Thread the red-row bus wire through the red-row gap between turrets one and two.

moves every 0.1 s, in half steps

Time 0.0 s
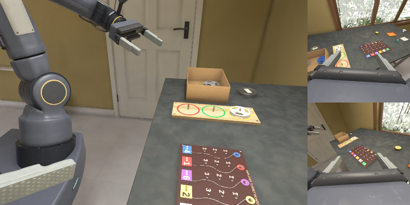C528 R488540276565530570570512430110e391478261 L498534406576540450443505418110e404476386

L500500500500500500493
L505506489501498503500
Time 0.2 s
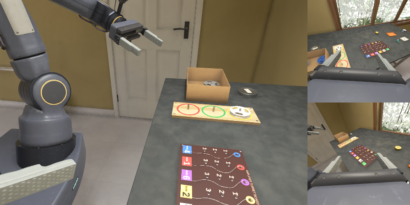C528 R488540277565530570570513430110e391478261 L498534406576540450443505418110e404476386

L511516472501494506480
R498498499 L518526450502490511500
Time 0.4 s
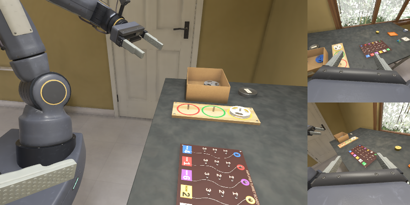C528 R488540277565530570570513430110e391478261 L499536402577543452445504416090e403476385

L527536434505486515479
L532546423505482518500
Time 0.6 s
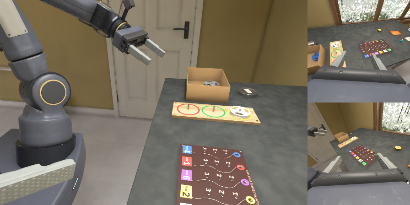C528 R488540276565530570570512430110e391478261 L503541394576548457450502413075e400476382

L530550422505482518485
L531554420505482518500
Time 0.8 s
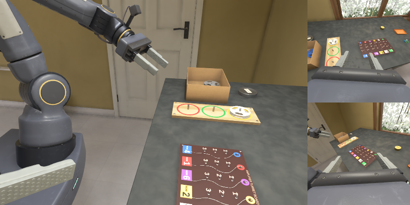C528 R488540276565530570570512430110e391478261 L506547386576554463456501410061e399477381

L531558420505480518485e514496507
L529556426503482517500e532492514
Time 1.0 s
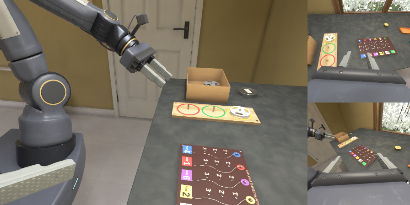C528 R488540276565530570570512430110e391478261 L510553377574560470462500407046e400476382

L525552437503484517500e543492521
L523548443505486515486e551492524
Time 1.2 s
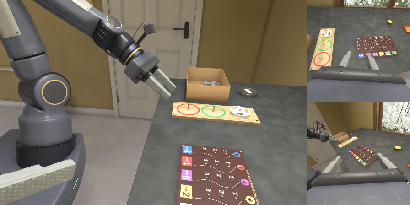C528 R488540276565530570570512430110e391478261 L512558371572565475467499405039e405475384

L520544448502486511500e557492511
L518538454501488510500e554492480
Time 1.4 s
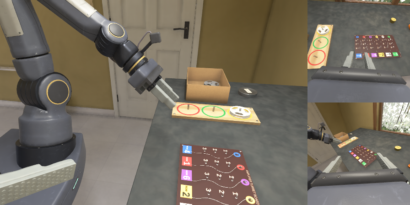C528 R488540276565530570570512430110e391478261 L514563366571567479472499404032e411475386

L516536458502490511500e551494452
L518542454504490512490e553498420
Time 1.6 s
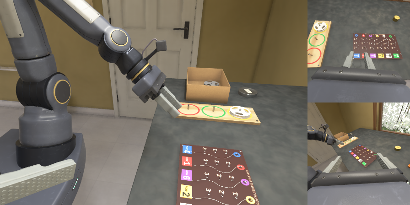C528 R488540276565530570570512430110e391478261 L516567361569571482476499403025e416474381

L520556444503486514500e561508382
L522568438503484517500e561524356
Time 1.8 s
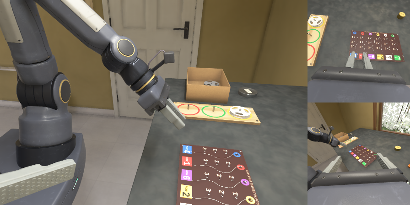C528 R488540276565530570570512430110e391478261 L519574355565575487482499402022e423475369

L519570438503484517500e552540352
L515562448502486516500e537550367
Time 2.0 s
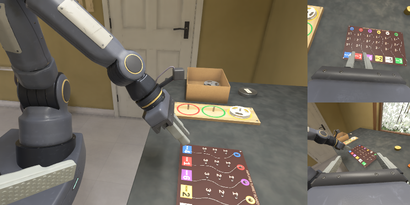C528 R489540276565530570570513430110e391478261 L520579350562578491487500401022e428479353

L511550462501490513500e524548398
L505532477502494508500e513536437
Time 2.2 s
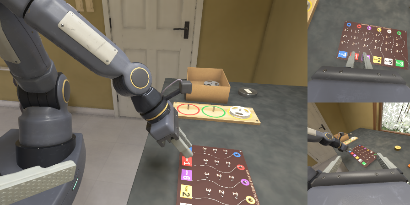C528 R489540276565530570570513430110e391478261 L522586345558581495492500400022e431484341

R498498503 L501514491e503516473
hold
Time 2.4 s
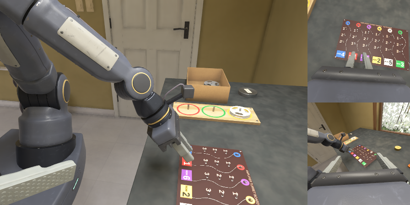C528 R488540276565530570570513430110e391478261 L522587344557582496492500400022e432486337

hold
hold
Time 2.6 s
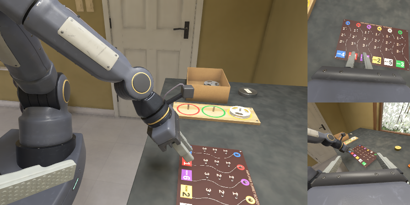C528 R488540276565530570570513430110e391478261 L522587344558582496492500400022e432486337

hold
L499498502
L498496503
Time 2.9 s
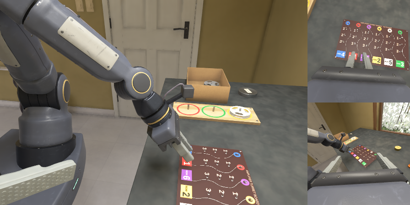C528 R488540276565530570570513430110e391478261 L522587344558582496492500400022e432486337

hold
hold
hold
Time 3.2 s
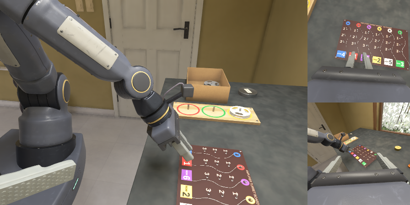C528 R488540276565530570570513430110e391478261 L522587344558582496492500400022e431486337

L504510501
L510524499
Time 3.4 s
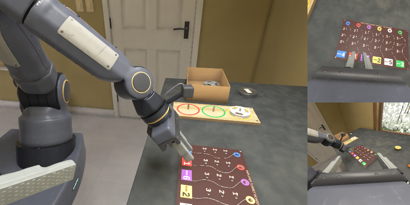C528 R488540276565530570570513430110e391478261 L522588344558582496492500400022e432486338

L510530499498500499500
L507526500e541492532
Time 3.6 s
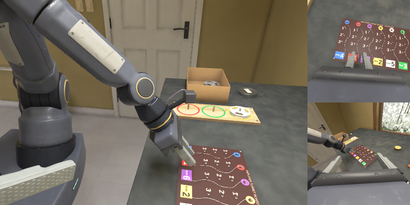C528 R489540276565530570570513430110e391478261 L524591344558581495492500400022e438485341

L502518501e526498515
L497512501e517498511
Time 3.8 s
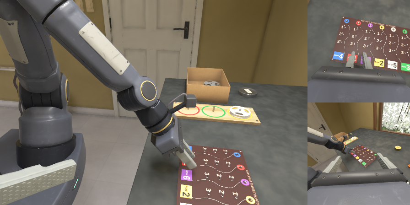C528 R489540276565530570570513430110e391478261 L525594344558581495492500400022e441485343

hold
hold
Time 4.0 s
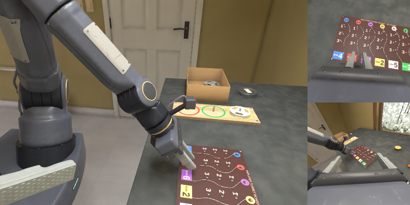C528 R489540276565530570570513430110e391478261 L524594344558581495492500400022e442485344

hold
L500500500500500500478
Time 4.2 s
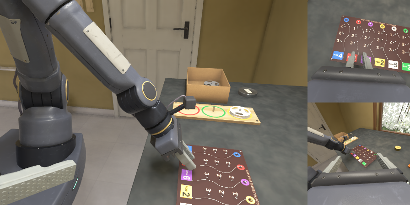C528 R488540276565530570570513430110e391478261 L524594344558581495492500400022e442485344

hold
hold
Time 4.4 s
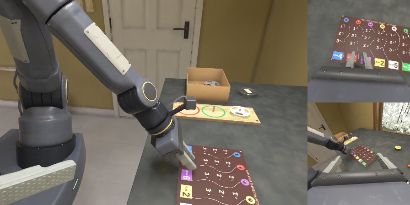C528 R489540276565530570570513430110e391478261 L525594344558581495492500400022e442485344

hold
hold
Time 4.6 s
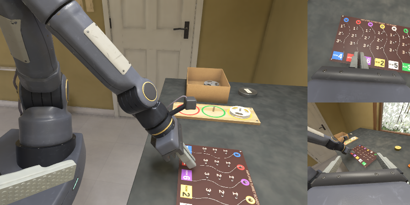C528 R489540276565530570570513430110e391478261 L524594344558581495492500400000e442485344

hold
hold
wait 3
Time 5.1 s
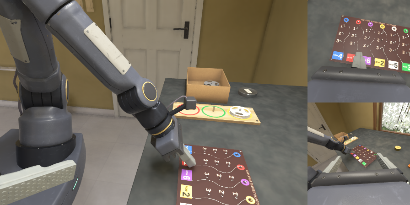C528 R489540276565530570570513430110e391478261 L524594344558581495492500400000e442485344

L502486501
L504474505
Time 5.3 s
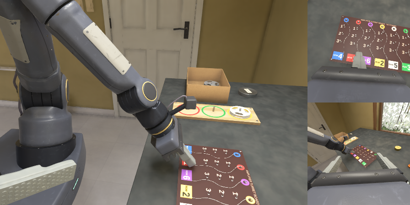C528 R489540276565530570570513430110e391478261 L525594344558581495492500400000e441485343

L505468511502500501500
L507466514
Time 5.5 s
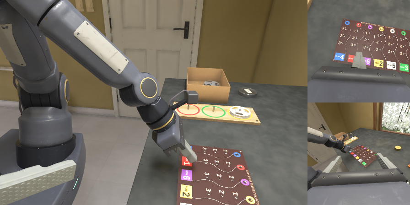C528 R488540276565530570570513430110e391478261 L525590345558582495492500400000e437487338

L510472525
L509482537
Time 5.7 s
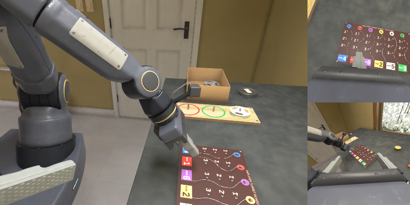C528 R488540276565530570570513430110e391478261 L526587347557582496492500400000e436487337

L511490545
L511496545
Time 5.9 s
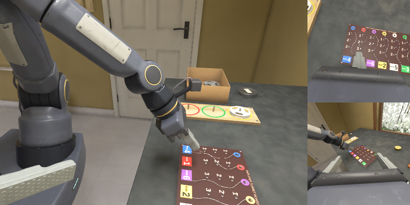C528 R488540276565530570570513430110e391478261 L527586350557582496492500400000e437486340

L512498544
L514500538
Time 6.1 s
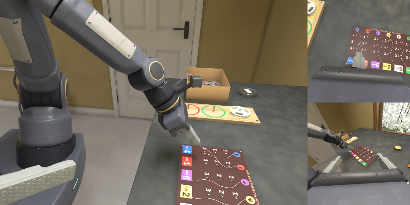C528 R489540276565530570570513430110e391478261 L529586356557582496492500400000e440484345

L510502528
L506504520
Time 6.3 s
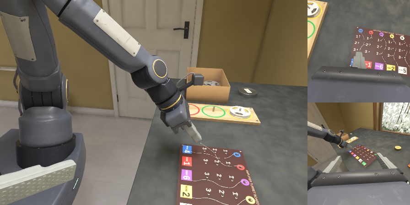C528 R489540276565530570570513430110e391478261 L531586359557582496492500400000e443484347

L502502511
L499500504
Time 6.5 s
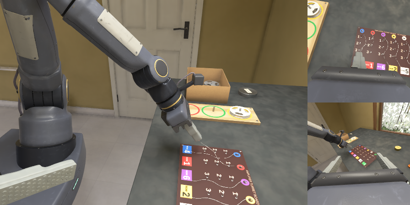C528 R489540276565530570570513430110e391478261 L531587360557582496492500400000e444483349

hold
hold
L496508502
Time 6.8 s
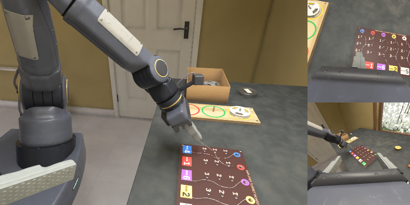C528 R489540276565530570570513430110e391478261 L531587360557582496492500400000e444483349

L495518504e517498518
L494524506e519502510
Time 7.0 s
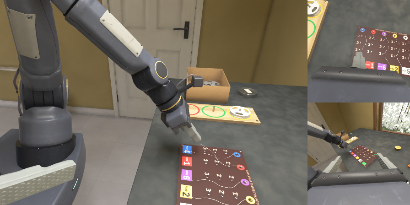C528 R489540276565530570570513430110e391478261 L531589360558582496492500400000e446483351

L494524506e518508498
L494520501e512510486
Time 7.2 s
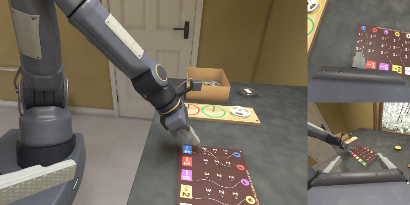C528 R489540276565530570570513430110e391478261 L530592361558582496492500400000e448484351

L494512494e505510477
L492504480e490512465
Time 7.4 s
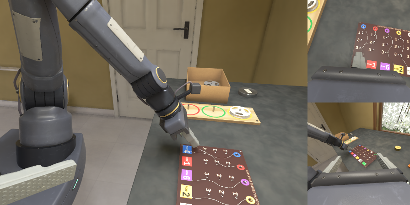C528 R489540276565530570570513430110e391478261 L530593360558582496492500400000e448485348

L488498468e477514454
L488496461e473518446
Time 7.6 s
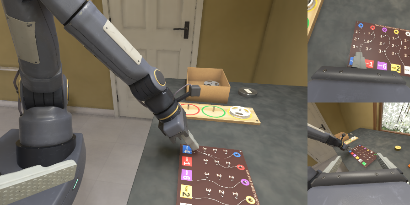C528 R489540276565530570570513430110e391478261 L529593357558582496492500400000e446486344

L490498460e475520447
L491506470e484518463
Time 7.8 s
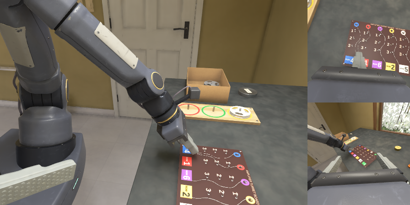C528 R489540276565530570570513430110e391478261 L528593354558582496492500400000e443488338

L489512481e492512480
L482510495e492504490
